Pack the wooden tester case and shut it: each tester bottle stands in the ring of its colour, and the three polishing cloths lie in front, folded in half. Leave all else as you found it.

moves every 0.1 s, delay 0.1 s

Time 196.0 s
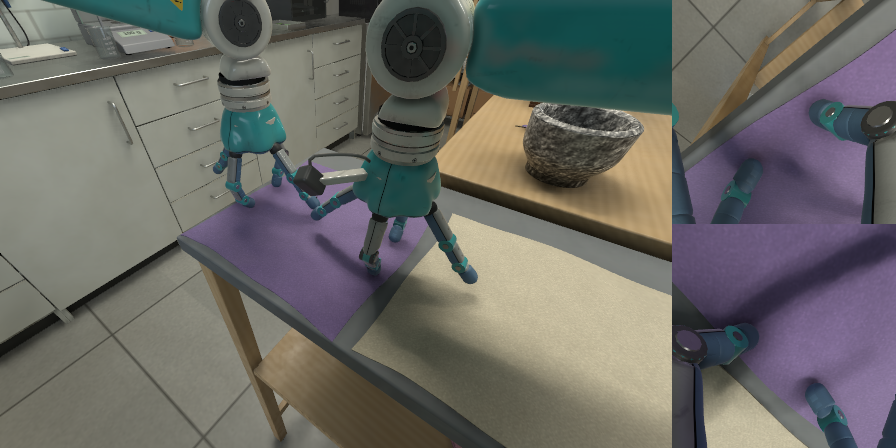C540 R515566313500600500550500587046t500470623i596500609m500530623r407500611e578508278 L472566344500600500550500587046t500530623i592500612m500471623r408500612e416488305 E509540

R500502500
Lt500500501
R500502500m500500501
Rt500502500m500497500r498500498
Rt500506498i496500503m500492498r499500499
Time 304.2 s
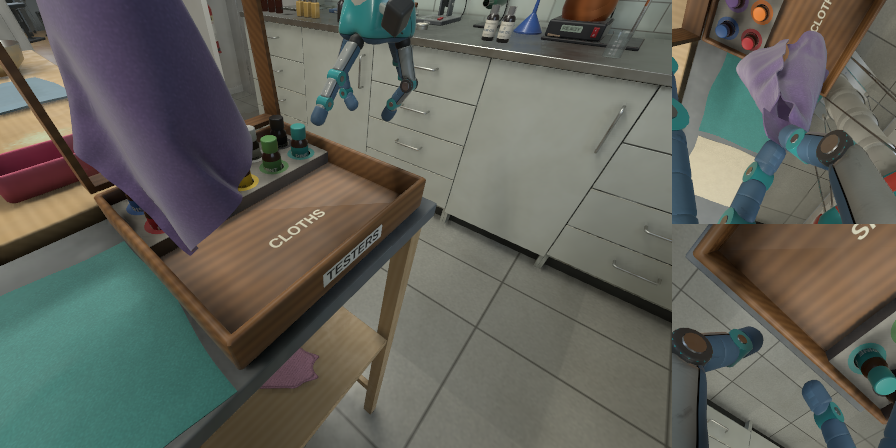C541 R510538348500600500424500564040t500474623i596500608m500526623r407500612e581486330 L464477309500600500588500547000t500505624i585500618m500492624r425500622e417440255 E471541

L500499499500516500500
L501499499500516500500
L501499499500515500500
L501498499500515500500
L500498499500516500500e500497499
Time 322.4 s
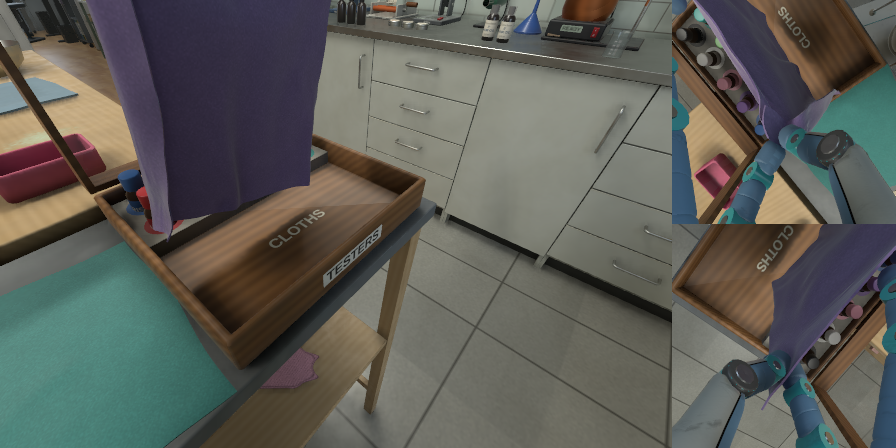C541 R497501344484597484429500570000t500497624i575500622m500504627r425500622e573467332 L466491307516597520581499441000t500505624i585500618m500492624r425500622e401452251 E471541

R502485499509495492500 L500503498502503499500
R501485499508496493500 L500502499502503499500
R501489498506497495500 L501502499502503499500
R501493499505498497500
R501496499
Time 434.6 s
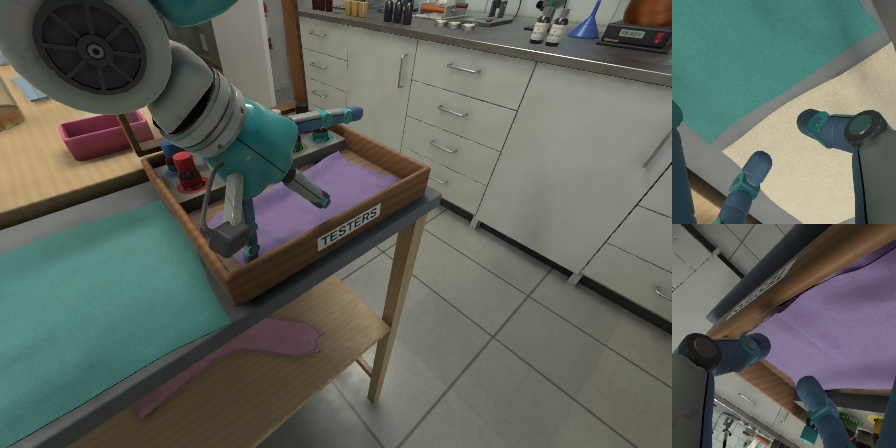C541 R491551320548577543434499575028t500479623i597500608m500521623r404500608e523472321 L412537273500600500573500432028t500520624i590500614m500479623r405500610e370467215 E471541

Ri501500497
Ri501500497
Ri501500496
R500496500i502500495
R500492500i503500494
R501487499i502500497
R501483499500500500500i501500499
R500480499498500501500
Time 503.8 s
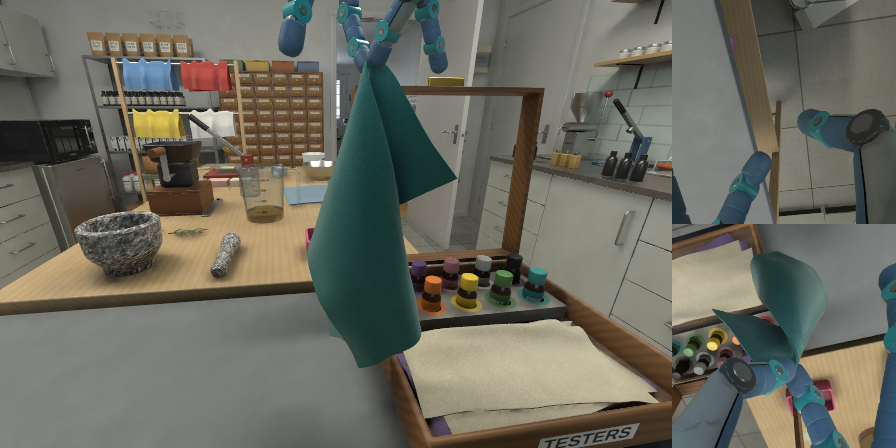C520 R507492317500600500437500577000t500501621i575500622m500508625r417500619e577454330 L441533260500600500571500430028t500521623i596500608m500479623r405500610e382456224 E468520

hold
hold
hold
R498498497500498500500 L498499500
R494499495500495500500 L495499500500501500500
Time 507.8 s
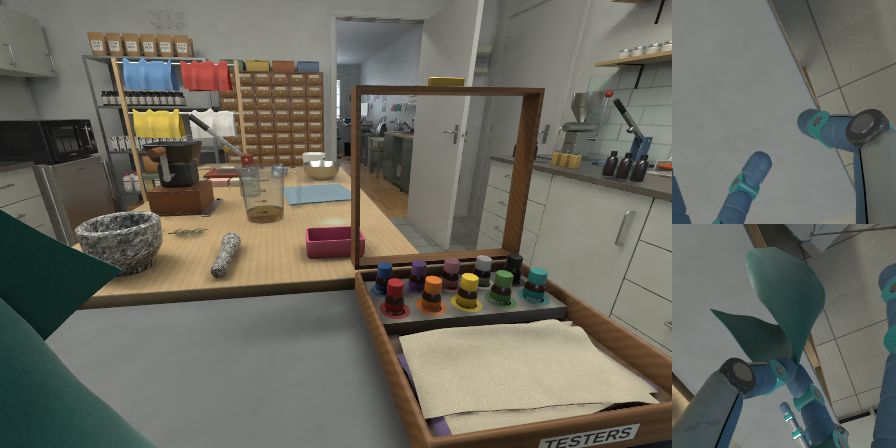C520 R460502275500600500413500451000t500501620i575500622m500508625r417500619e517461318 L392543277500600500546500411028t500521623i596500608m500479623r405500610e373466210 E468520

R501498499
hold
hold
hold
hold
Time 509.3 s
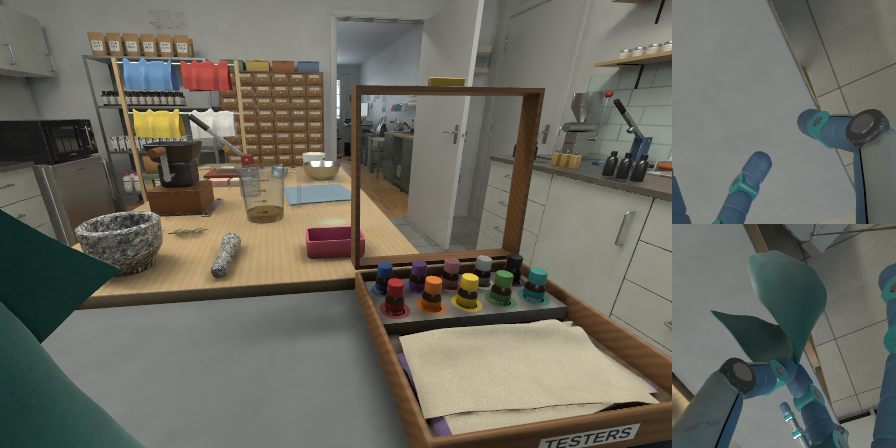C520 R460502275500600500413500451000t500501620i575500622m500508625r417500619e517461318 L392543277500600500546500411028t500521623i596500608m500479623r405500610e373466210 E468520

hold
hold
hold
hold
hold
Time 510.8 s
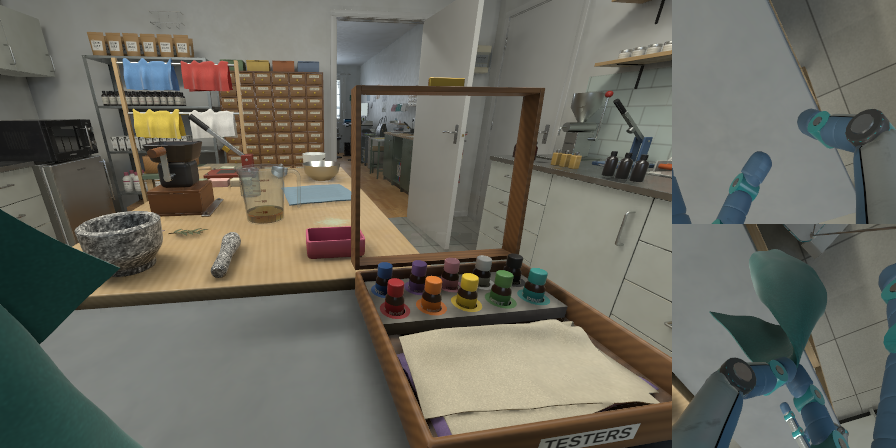C520 R460502275500600500413500451000t500501620i575500622m500508625r417500619e517461318 L392543277500600500546500411028t500521623i596500608m500479623r405500610e373466210 E468520

hold
hold
R500502498
R501507498
R501513498501500500500
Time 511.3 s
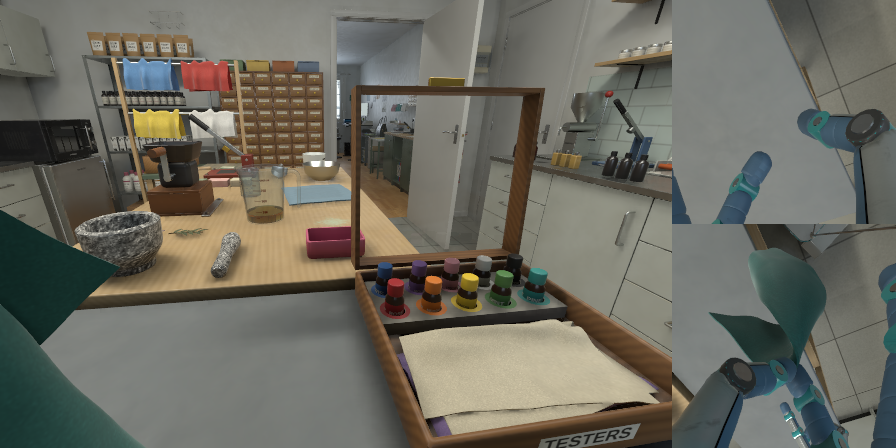C520 R460502275500600500413500452000t500501620i575500622m500508625r417500619e517461318 L392543277500600500546500411028t500521623i596500608m500479623r405500610e373466210 E468520

R501517498
R501521498501500500500
R501522499
R500522502501500501500
R499521505
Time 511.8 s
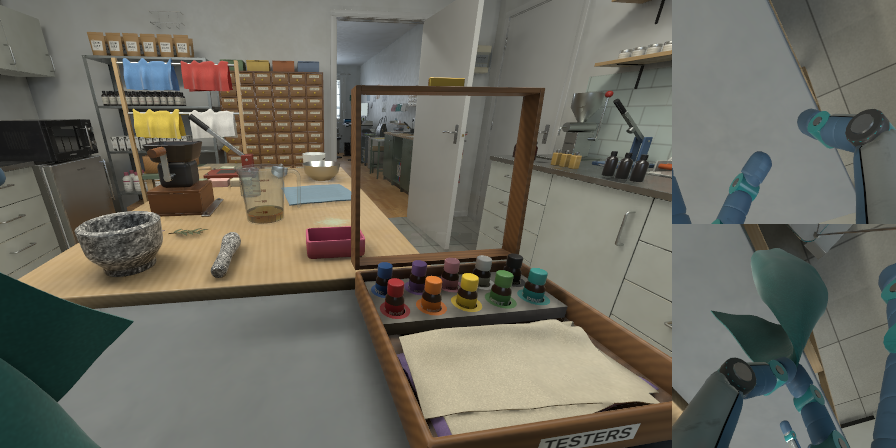C520 R460514275500600502412501452000t500501620i575500622m500508625r417500619e516468319 L392543277500600500546500411028t500521623i596500608m500479623r405500610e373466210 E468520

R499519510501499500500
R498517515502499500500
R498515518
R498513518
R498513518501500501500
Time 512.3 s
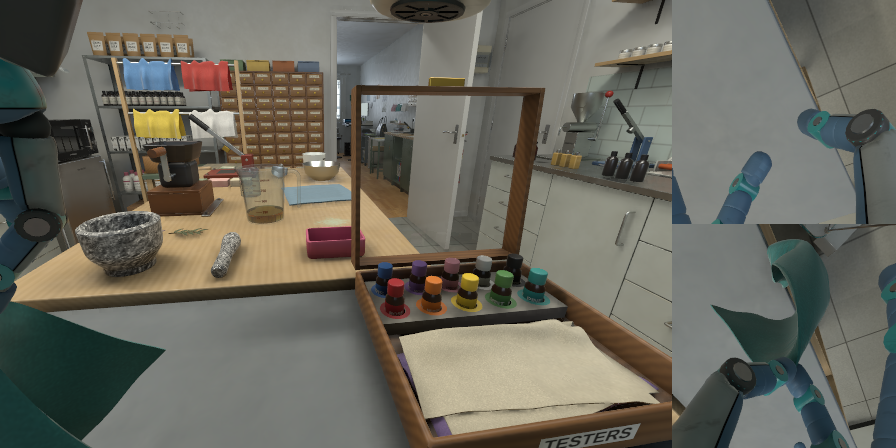C520 R459523281499600504413501451000t500501620i575500622m500508625r417500619e518473321 L392543277500600500546500411028t500521623i596500608m500479623r405500610e373466210 E468520

R498514518502500501500
R497513518
R497513518501500500500
R498513518501500500500
R498513518502500500500
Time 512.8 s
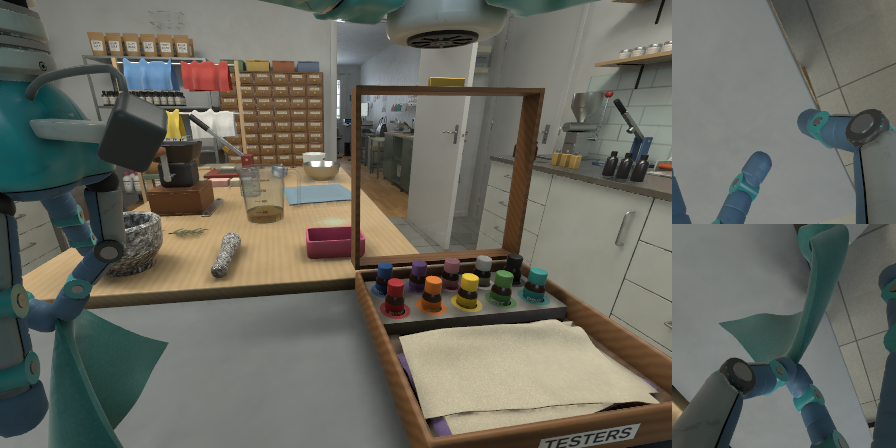C520 R457531292499600506413502451000t500501620i575500622m500508625r417500619e522477323 L392543277500600500546500411028t500521623i596500608m500479623r405500610e373466210 E468520

R498514518
R497514518502500501500e504505502
R497513518e504505502
R498513518e504506502
R498513516501500500500
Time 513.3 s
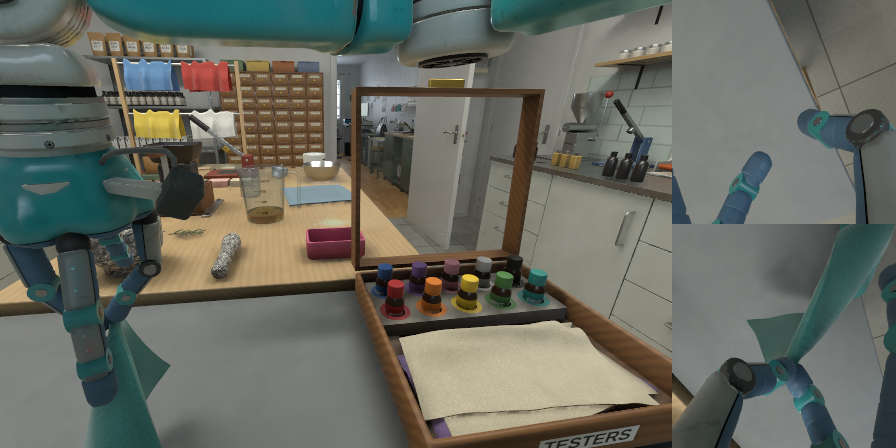C520 R456540302498600508413503451000t500501620i575500622m500508625r417500619e524481324 L392543277500600500546500411028t500521623i596500608m500479623r405500610e373466210 E468520

R498511515
R498508511501500500500
R499504507
R500501503501500501500
hold
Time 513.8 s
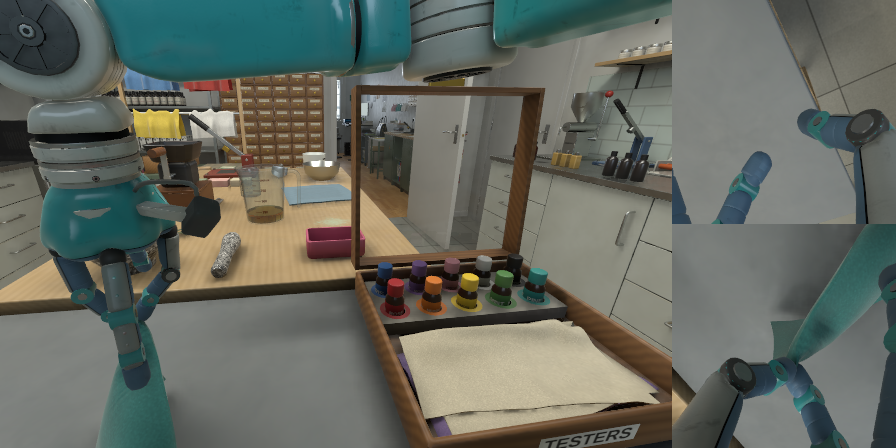C520 R454545310499600509413503451000t500501620i575500622m500508625r417500619e524484325 L392543277500600500546500411028t500521623i596500608m500479623r405500610e373466210 E468520

hold
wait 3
E503502
E519515
E548539
E579564
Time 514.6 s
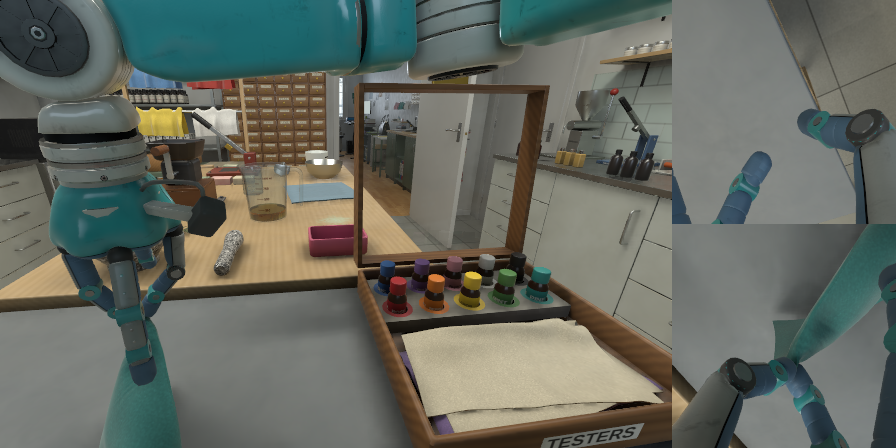C521 R456545311498599510412503453000t500501620i575500622m500508625r417500619e527483324 L393543279500600500544500410028t500521623i596500608m500479623r405500610e373465212 E470521

E599581
E599581
E578564
R500499499
hold
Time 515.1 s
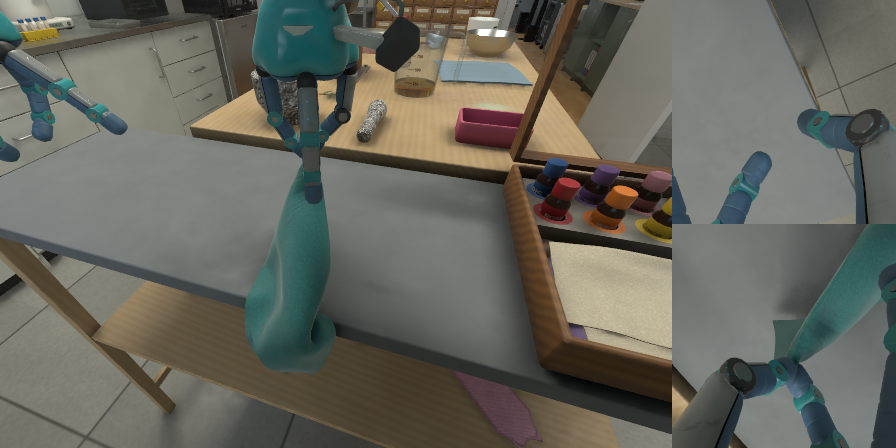C542 R498537323503599510400503497000t500501620i575500622m500508625r417500619e567475304 L426534322500600500499500400028t500521623i596500608m500479623r405500610e379457271 E496542

hold
hold
hold
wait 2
R501499502
R503501506501500499500
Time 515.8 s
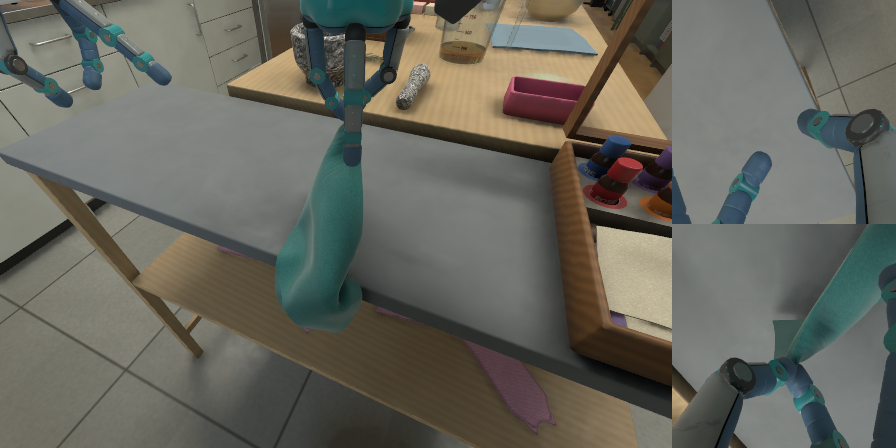C546 R504536323504599510400503504000t500501620i575500622m500508625r417500619e572474299 L433533327500600500492500400028t500521623i596500608m500479623r405500610e383456280 E500546

R506503510502500499500
R508504514503500499500
R509505518503500499500
R509506519503500499500
R509506519504500499500
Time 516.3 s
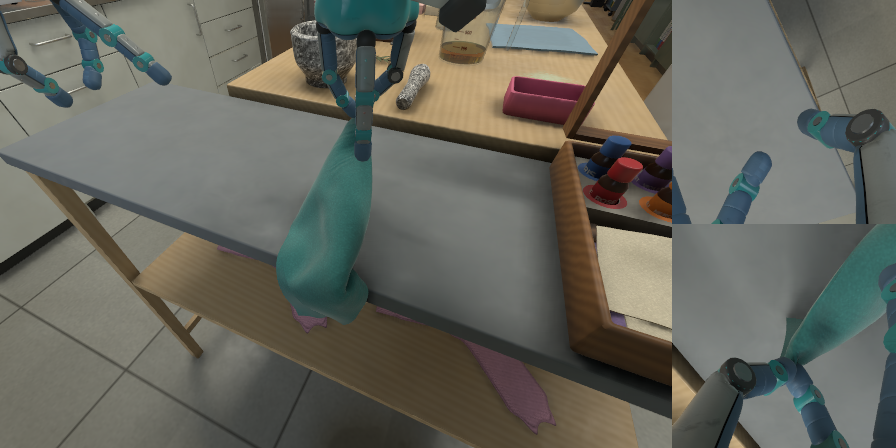C546 R508538330505599513400505505000t500501620i575500622m500508625r417500619e572475299 L433533327500600500492500400028t500521623i596500608m500479623r405500610e383456280 E500546

R510505519504500498500
R510505519504500498500
R510506519504500499500
R511506519504500499500
R511506518504500499500
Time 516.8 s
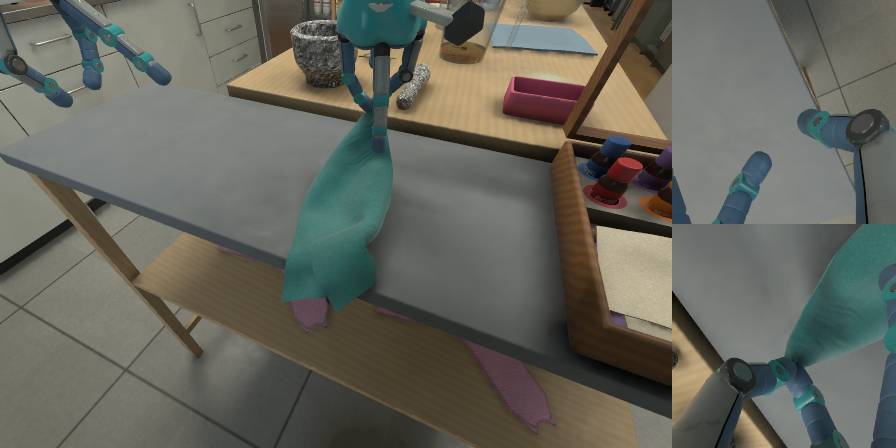C546 R513542341508598519400507505000t500501620i575500622m500508625r417500619e573477299 L433533327500600500492500400028t500521623i596500608m500479623r405500610e383456280 E500546

R511506518504500498500
R511505518503500498500
R510504517503500499500
R509504515503500499500
R507503511503500499500
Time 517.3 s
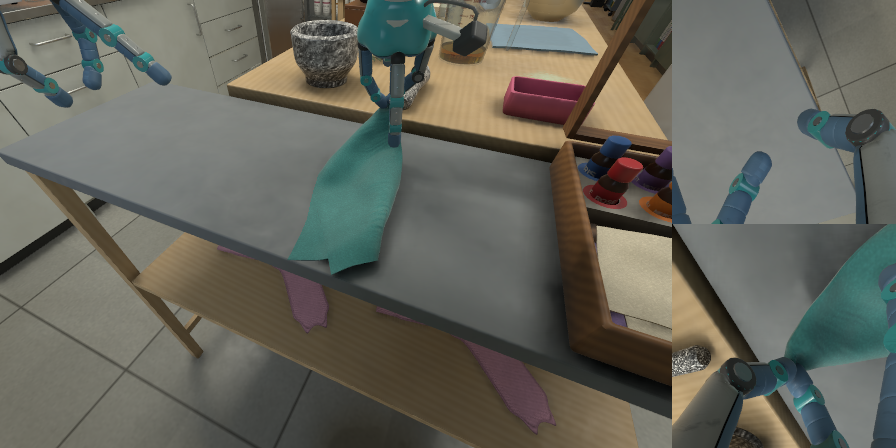C546 R519545352510596525401509505000t500501620i575500622m500508625r417500619e573479298 L433533327500600500492500400028t500521623i596500608m500479623r405500610e383456280 E500546

R505502507
hold
hold
hold
hold
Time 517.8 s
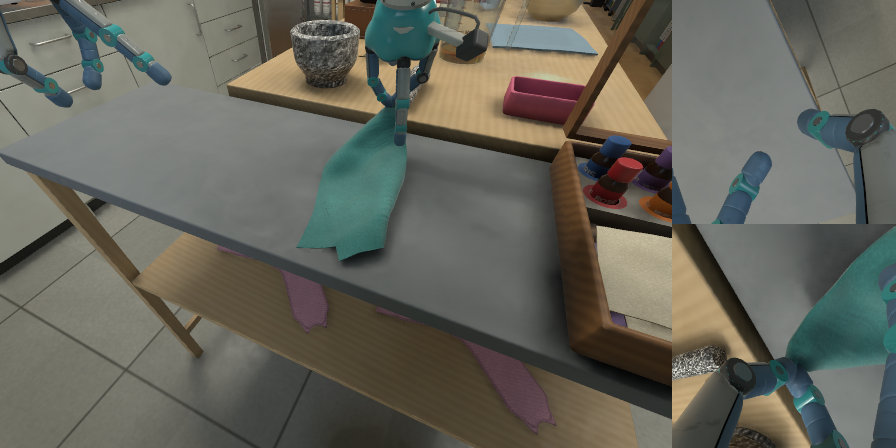C546 R521547355511596527401510506000t500501620i575500622m500508625r417500619e572480298 L433533327500600500492500400028t500521623i596500608m500479623r405500610e383456280 E500546

hold
L506499497500501500500
L512500495
L520501492
L527501490500501500500
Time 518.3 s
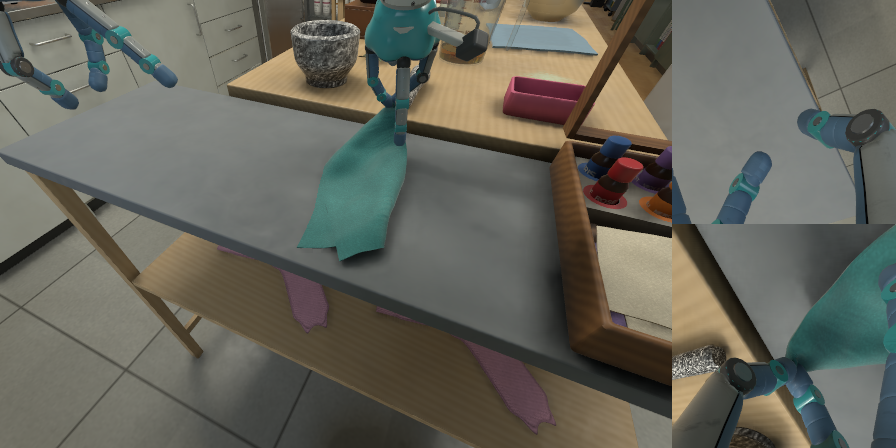C546 R521547355511596527401510506000t500501620i575500622m500508625r417500619e572480298 L436533327500600500491500400028t500521623i596500608m500479623r405500610e384456281 E500546

L533502487
L535503487500501500500
L536503486
L536502486501501499500e522501512
Re499497501 L536502487501502499500e525501513
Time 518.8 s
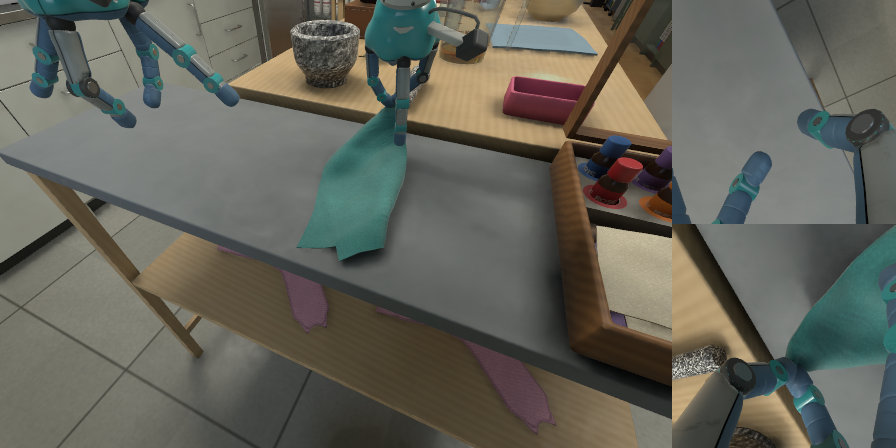C546 R521547355511596527401510506000t500501620i575500622m500508625r417500619e572480298 L453536320500600499490499401028t500521623i596500608m500479623r405500610e393458287 E500546

L536503487500502500500e526502512
R500498500 L535503486e526504511
L535503486500501500500e527504510
L536504487e528504509
L535507487500501500500
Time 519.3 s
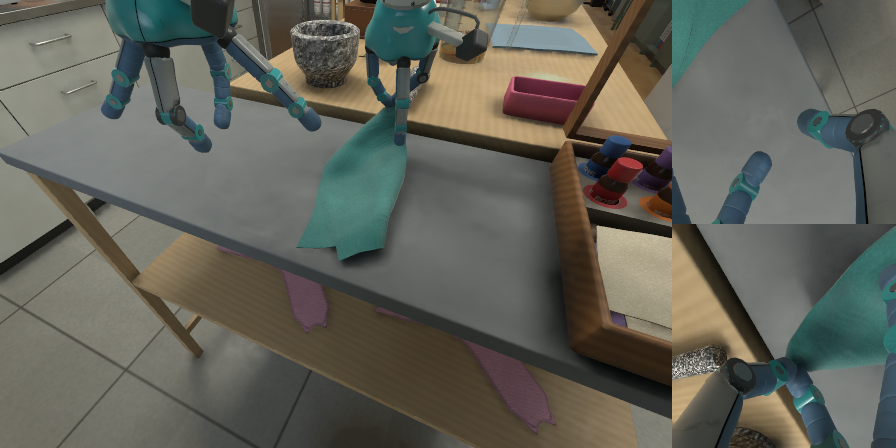C546 R521547355511596527401510506000t500501620i575500622m500508625r417500619e572479298 L472538314500600500487500401028t500521623i596500608m500479623r405500610e407459294 E500546

L533512488500502500500
L530516489
L525521490500501499500
L521522491
L515517494
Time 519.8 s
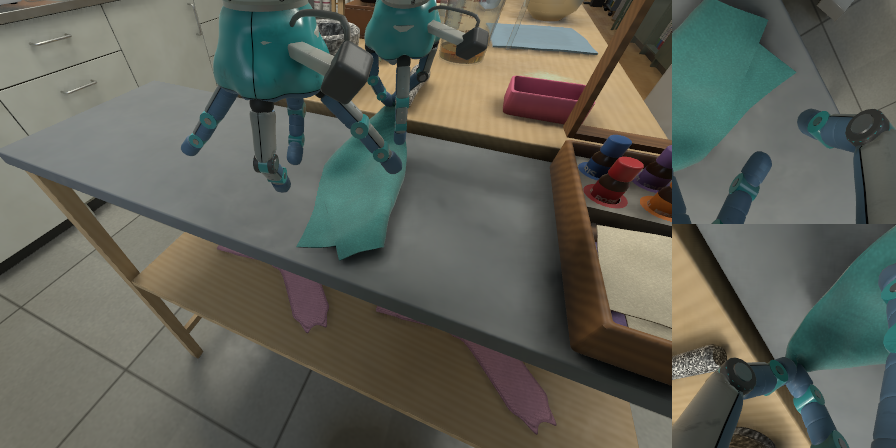C546 R521547355511596527401510506000t500501620i575500622m500508625r417500619e572479298 L490546308500600500485500401028t500521623i596500608m500479623r405500610e423465298 E500546

L509511496500501500500
L504505497
hold
hold
hold
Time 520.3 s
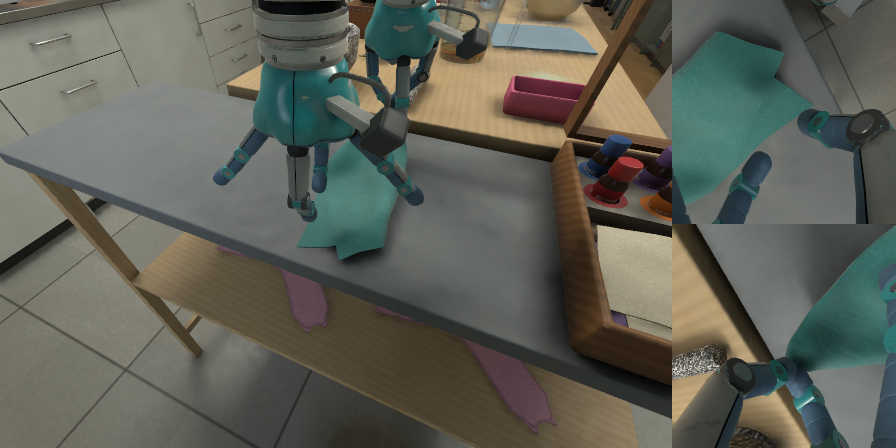C546 R521547355511596527401510506000t500501620i575500622m500508625r417500619e572479298 L494552306500600500484500401028t500521623i596500608m500479623r405500610e428469298 E500546

L500508503
L500518507
L501523506
L501521504
L500516501
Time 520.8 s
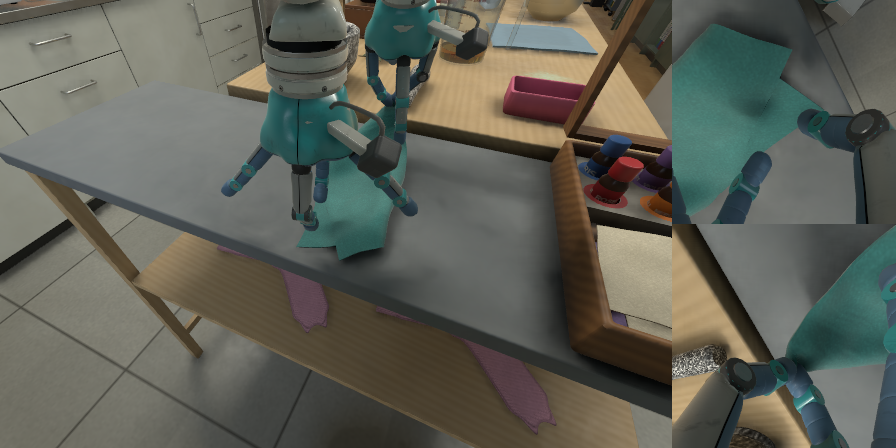C546 R521547355511596527401510506000t500501620i575500622m500508625r417500619e572479298 L494558308500600499484499401028t500521623i596500608m500479623r405500610e429474298 E500546

L500509499
L500505499
L500504499
L500502499
hold
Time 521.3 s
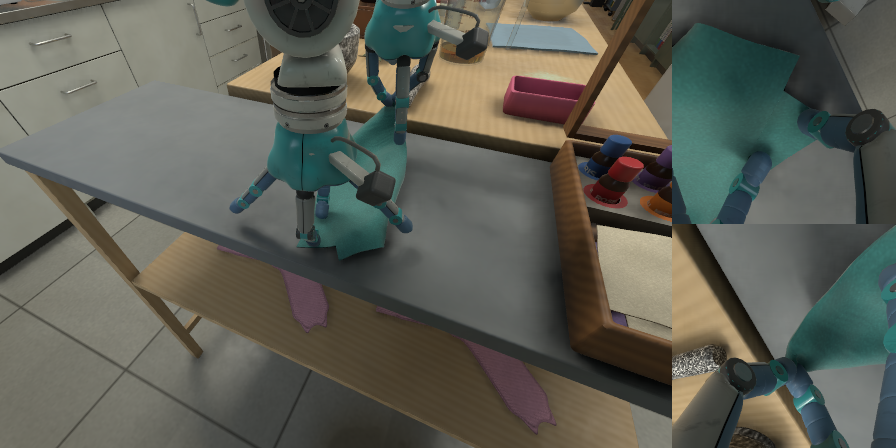C546 R521547355511596527401510506000t500501620i575500622m500508625r417500619e572479299 L495564309500600500484500401028t500521623i596500608m500480623r405500610e430478297 E500546

hold
L499501499
Lt500496500m500503500
Lt500495500m500504500
Lt500495500
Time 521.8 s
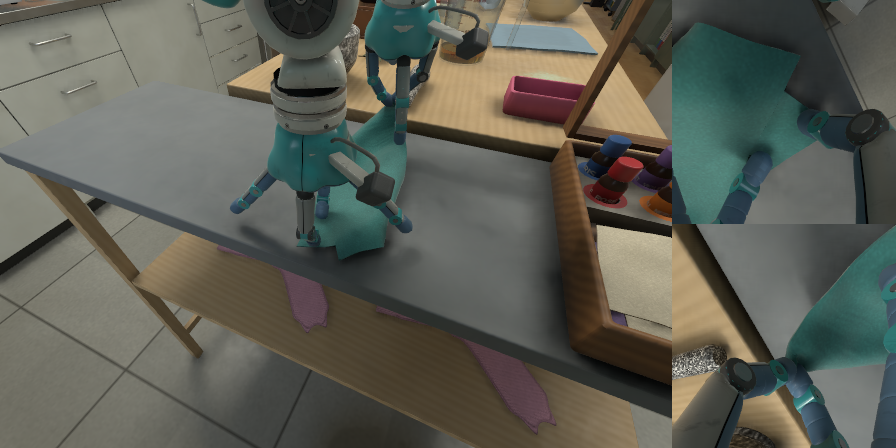C546 R521547355511596527401510506000t500501620i575500622m500508625r417500619e572479299 L495564309500600500484500401027t500520623i596500608m500480623r405500610e430478297 E500546

Lt500495500m500504500
Lt500496500m500504500
L500501498t500496500
Lt500496501m500504501
Lt500496501
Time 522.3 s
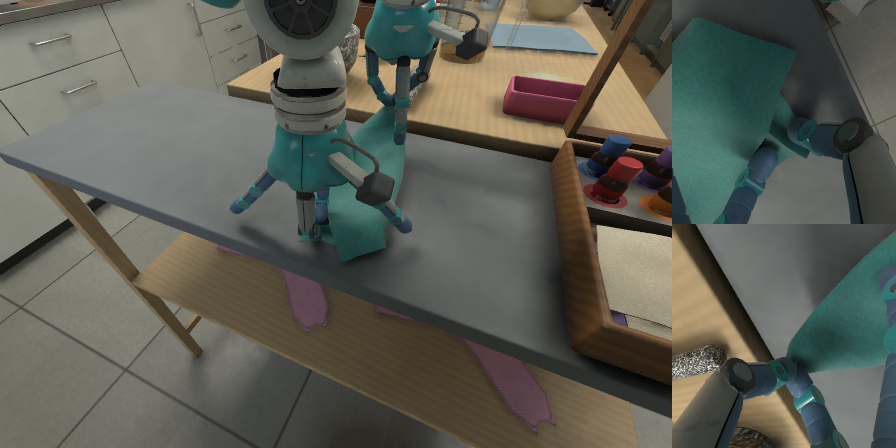C546 R521547355511596527401510506000t500501620i575500622m500508625r417500619e572479299 L495564309500600500484500401013t500512623i596500608m500486622r405500610e430478297 E500546

Lt500496501m500504501
Lt500495500m500505500
Lt500495500m500505500
L499502499t500495500m500505500r499500499
Lt500499500m500502500
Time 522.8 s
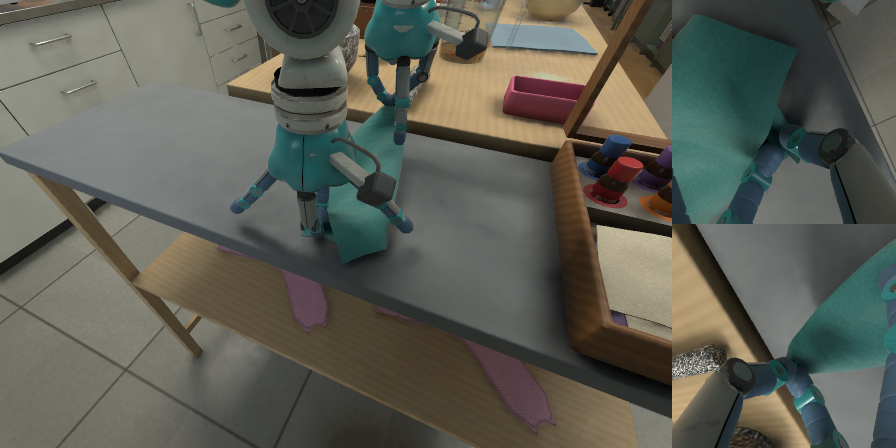C546 R521547355511596527401510506000t500501621i575500622m500508625r417500619e572479299 L495564309500600500484500401001t500505624i596500608m500491623r405500610e430478297 E500546

Lt500489493i498500502m500516491
Lt500479485i495500504m500528479r502500502
Lt500473479m500535469r504500504
Li495500504r506500505
Li495500504r506500505
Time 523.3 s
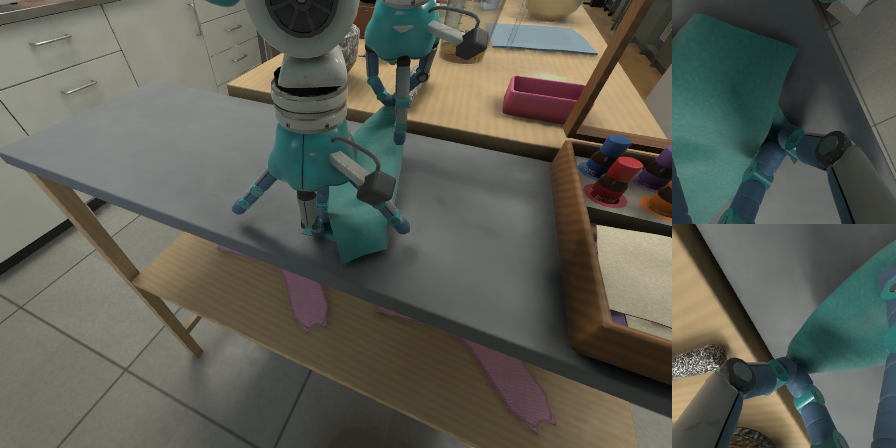C546 R521547355511596527401510506000t500501621i575500622m500508625r417500619e572479299 L495564309500600500484500401000t500504624i592500612m500492623r408500613e430478298 E500546

L499502499i495500504r505500504
Li494500504
Li494500504
Li494500504r502500501
Li494500503
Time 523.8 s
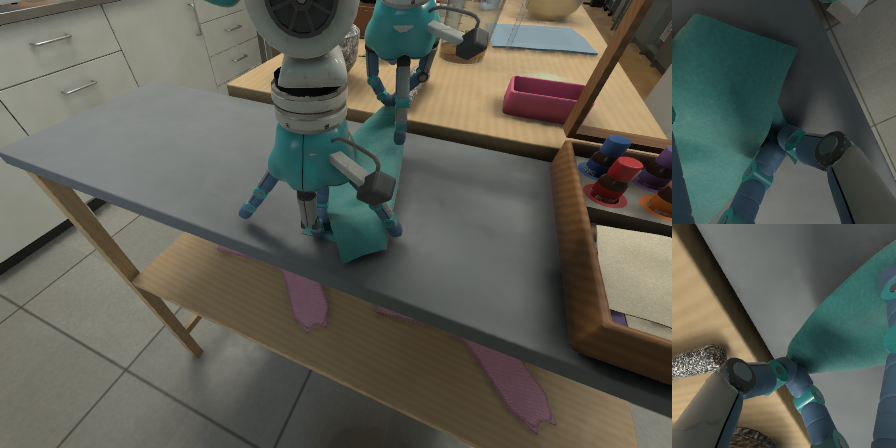C546 R521547355511596527401510506000t500501621i575500622m500508625r417500619e572479299 L495564309500600500484500401000t500504624i585500617m500492623r414500617e430478298 E500546

hold
hold
Li496500502
Li496500502
R500498499 L499500499
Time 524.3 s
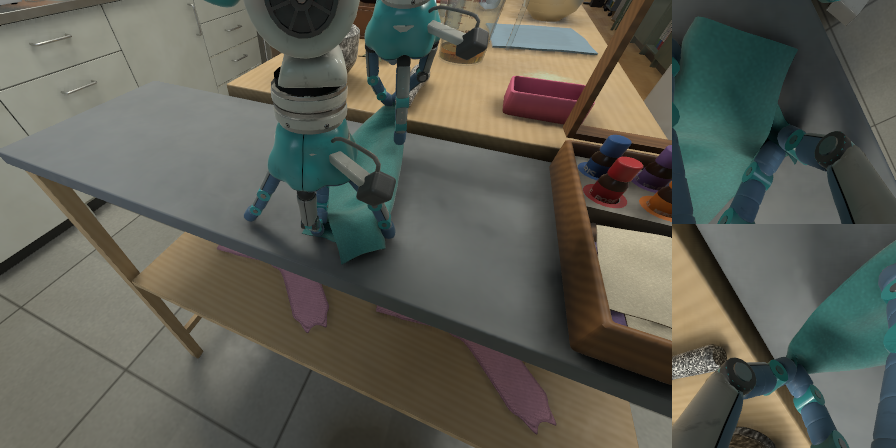C546 R521547355511596527401510506000t500501621i575500622m500508625r417500619e572479299 L495564309500600500484500401000t500504624i578500621m500492623r419500620e430478298 E500546

R500496499 L498497500
R500492498 L498491501
R499487497 L497482502
R499484496499500500500 L497477503
R499483496 L496474503
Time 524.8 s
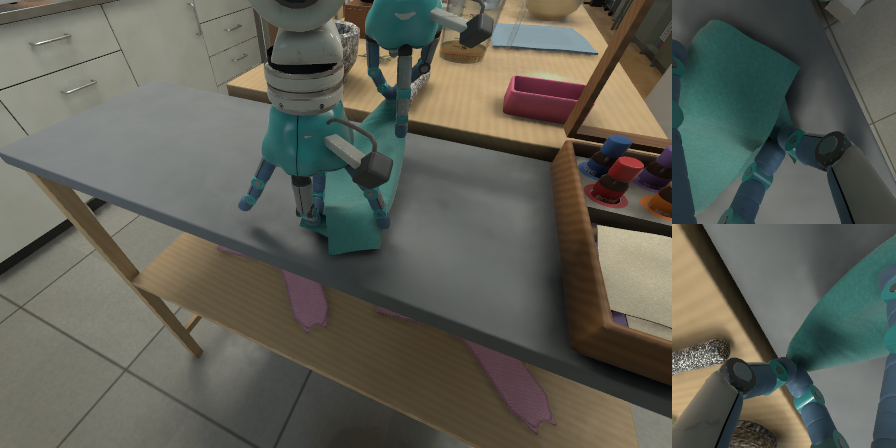C546 R521542354511596527401510505000t500501621i575500622m500508625r417500619e573476299 L493558310500600500484500401000t500504624i576500622m500492623r419500620e428474298 E500546

R499483497 L496474503
R499482498500500501500 L496473504
R500482497499500501500 L496473503
R500483497 L496474503
R500482499 L496473503
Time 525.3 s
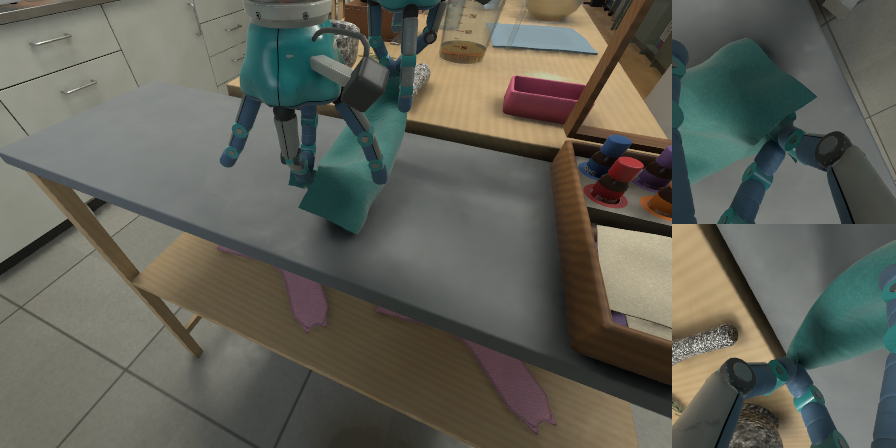C546 R521534353510596526401509505000t500501621i575500622m500508625r417500619e574473299 L491546312500600500484500401000t500504624i576500622m500492623r419500620e425467298 E500546

R500482499 L496473503
R501482499499500500500 L497474503
R501482499 L497474502
R501482499 L497473501
R500482499e501488500 L496473501e495482497
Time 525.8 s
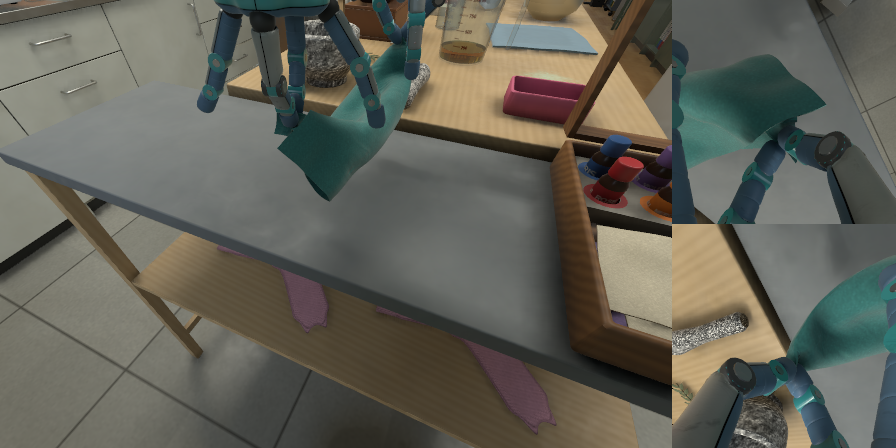C546 R521525353510596525401509505000t500501621i575500622m500508625r417500619e575468299 L489532314500600500484500401000t500504624i576500622m500492623r419500620e422459297 E500546

R500482499499500500500 L496473502
R501482499 L496473502
R501483500 L497475502
R501484500 L497476502
R500486499500500501500 L497479501
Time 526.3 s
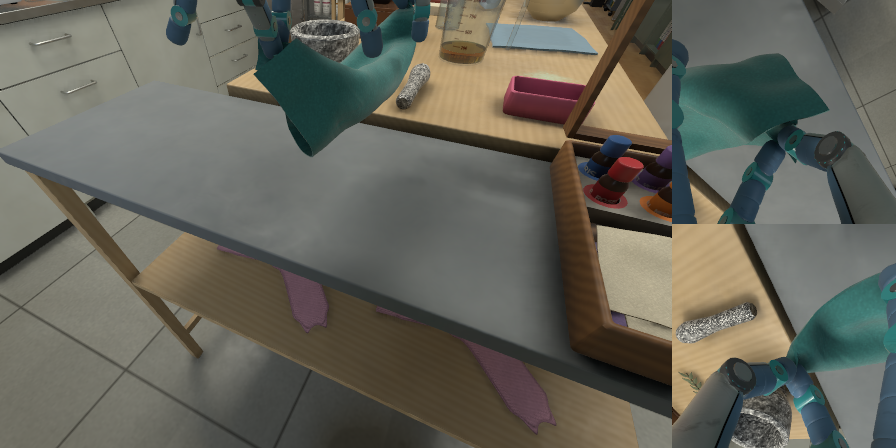C546 R521517353510597524401509505000t500501621i575500622m500508625r417500619e575463299 L488518315500600499484500401000t500504624i576500622m500492623r419500620e419451295 E500546

R500489499 L498484500
R501493499 L499490500
hold
R500498499
hold
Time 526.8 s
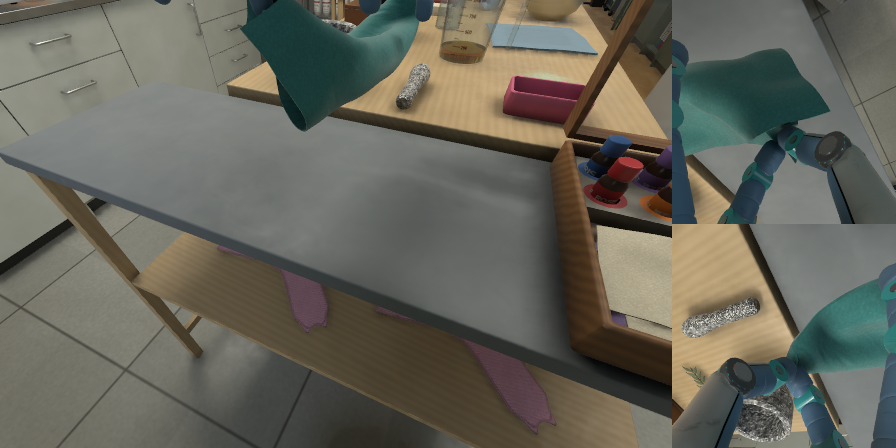C546 R521513353509597523400508505000t500501621i575500622m500508625r417500619e576461299 L487513316500600499484499401000t500504624i576500622m500492623r419500620e418448294 E500546

hold
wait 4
E501495
E501473
E500442
E500414
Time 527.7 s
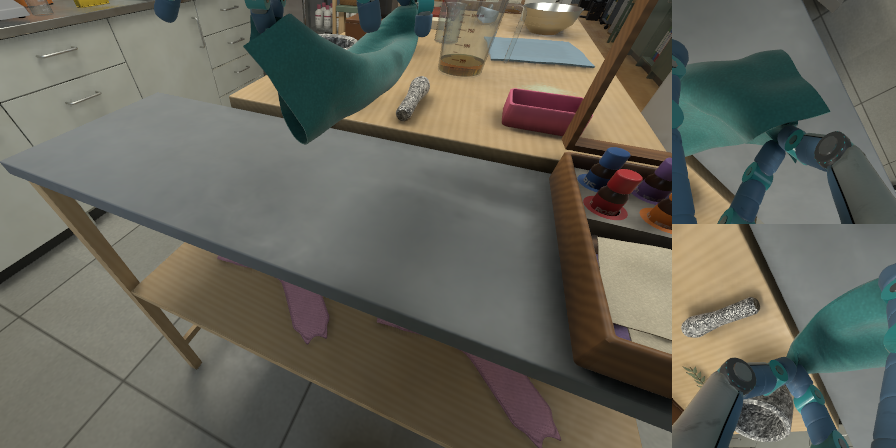C542 R522514353509597523400508505000t500501621i575500622m500508625r417500619e576462298 L487514315500600499483499401000t500504624i576500622m500492623r419500620e418449294 E500542

E500404
E500415
E500445
hold
hold
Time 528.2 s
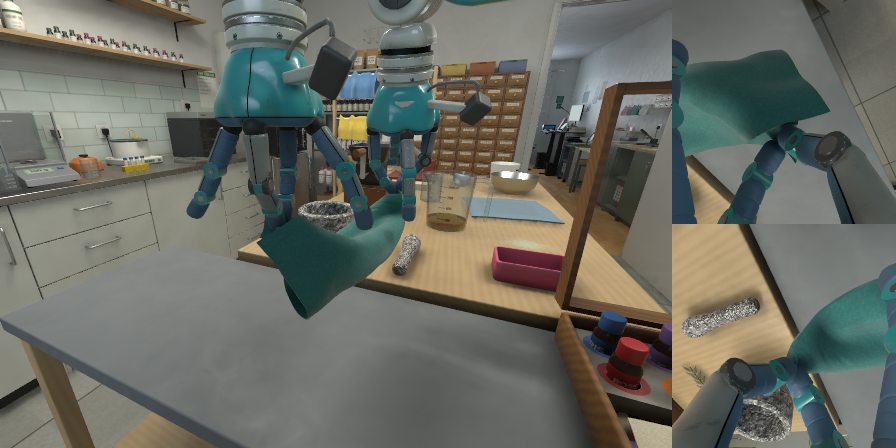C518 R521524352509597523400508505000t500501621i575500622m500508625r417500619e576471297 L487524314500600499484499401000t500504624i576500622m500492623r419500620e418458293 E500518

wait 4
Rt500519484
Rt500511490i505500497m500472477r496500497
Rt500495499i513500493m500491492r493500495
Rt500484502i516500491m500507498r488500491
Rt500483503i514500491m500510499
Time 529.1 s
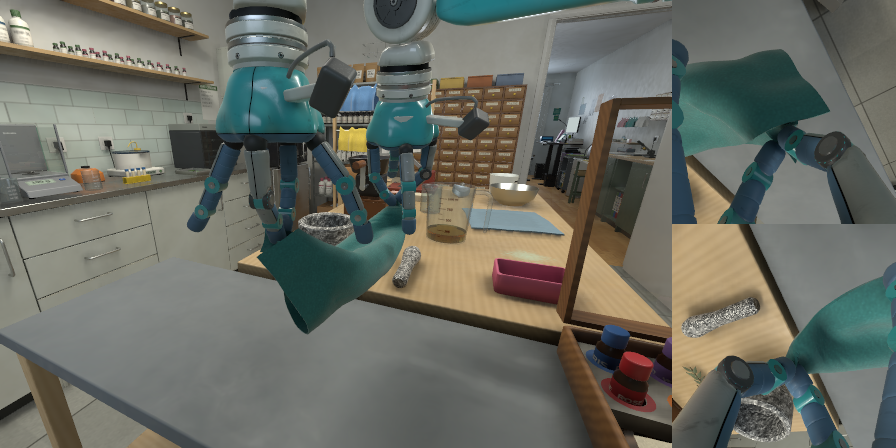C517 R521524352509597523400508505000t500499620i580500620m500508624r416500618e576472297 L487524314500600499484499401000t500504624i576500622m500492623r419500620e418459293 E500517

Rt500484504i509500493m500510500
Rt500494502i506500495m500506501
Rt500499501r497500498
Rt500502500
Ri501500499
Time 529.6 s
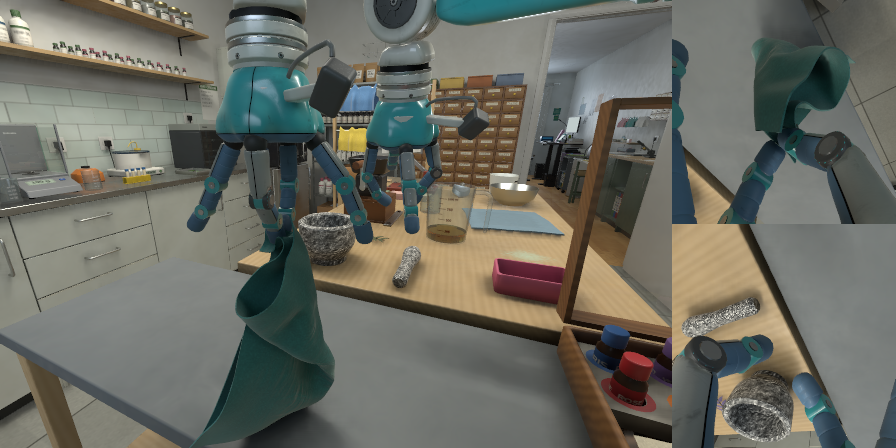C517 R521524352509597523400508505022t500482624i596500609m500517623r405500610e576472297 L487524314500600499484499401000t500504624i576500622m500492623r419500620e418459293 E500517

Rm500499500
Rr498500498
hold
hold
hold
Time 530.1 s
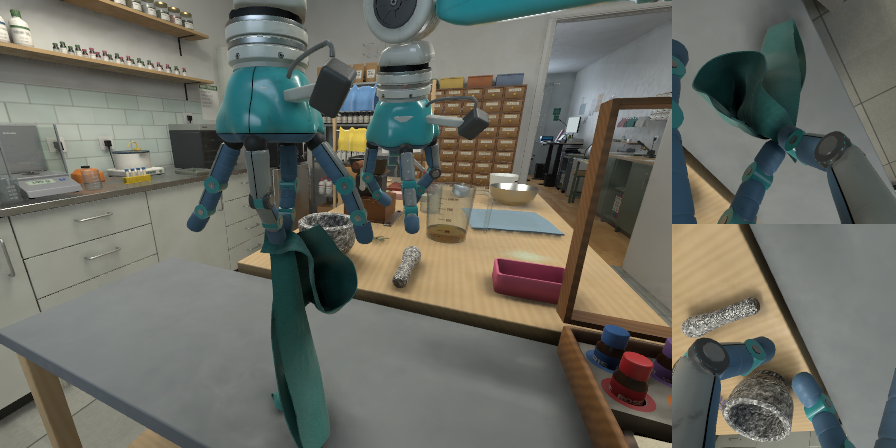C517 R521524352509597523400508505020t500483624i595500610m500517623r405500610e576472297 L487524314500600499484499401000t500504624i576500622m500492623r419500620e418459293 E500517

hold
hold
hold
Rm500501500 L500498499
R502498498t500496499m500504500 L500497499
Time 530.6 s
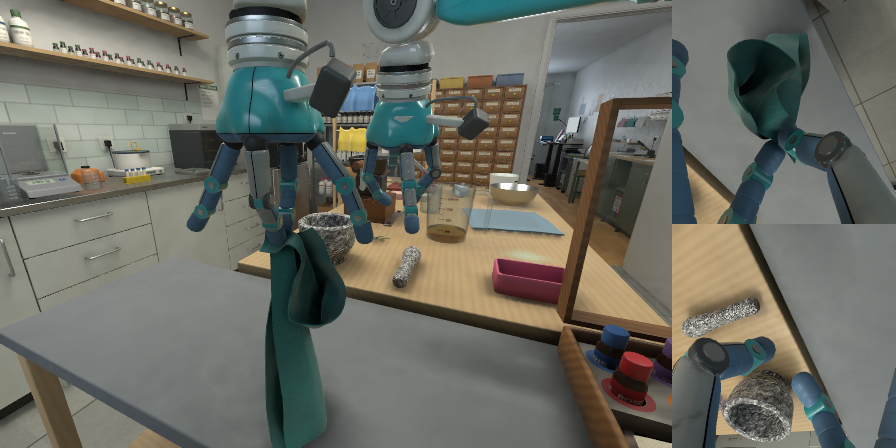C517 R521524352509597523400508505020t500483624i595500610m500517623r405500610e576472297 L487524314500600499484499401000t500504624i576500622m500492623r419500620e418459293 E500517

R505497496 L500495500
R508495494t500497500 L500492501
R511494493 L500490501
R512494492 L500489501
R513494491499502500500 L500488501
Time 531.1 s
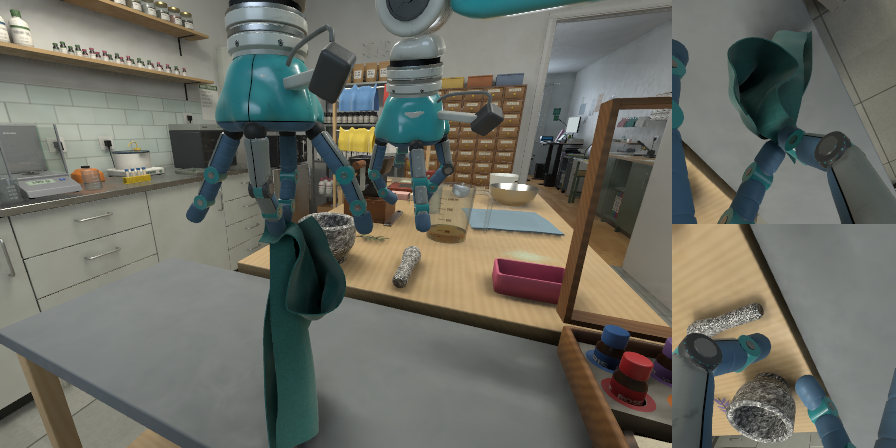C517 R525523350509597524400508505027t500479623i595500610m500520623r405500610e580471297 L487522315500600499484499401000t500504624i576500622m500492623r419500620e418458293 E500517

R513494491499507501500 L500487501
R513495490499512502500 L499488502
R513496489498515502500 L499488502
R512497488498515503500 L500488501
R511497487498515503500e513497496 L500488501
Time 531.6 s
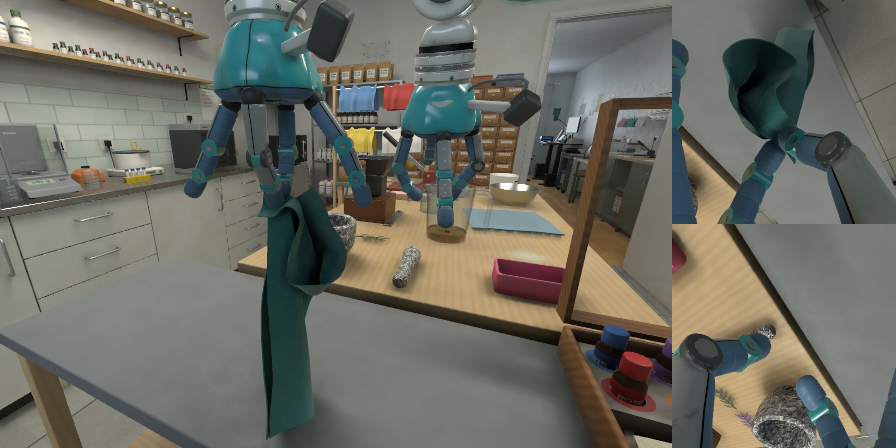C517 R532521345510598520403505523028t500479623i595500610m500520623r405500610e589470295 L487515316500600499483499401000t500504624i576500622m500492623r419500620e418455292 E500517

R511498487498515502500 L500488502
R510499486499515502500 L500488502
R509501485499515503500 L499488501
R508502485498515503500 L500488501
R507502485498515502500 L500488502
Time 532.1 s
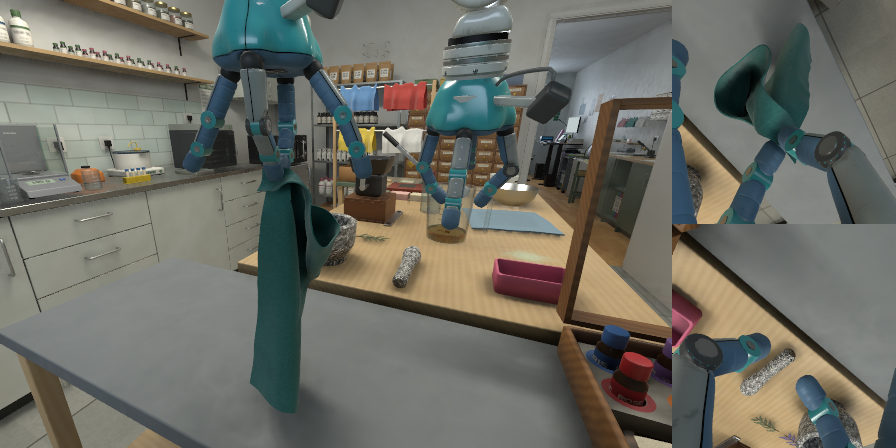C517 R538521338510598514413501550028t500479623i595500610m500520623r405500610e596470293 L486509318500600499483499401000t500504624i576500622m500492623r419500620e418452291 E500517

R506502485498515502500 L500488501
R506503484498515503500 L499487501
R506503484498515503500 L500487501
R506503485499515502500 L500488502
R506503485499515502500 L499489502
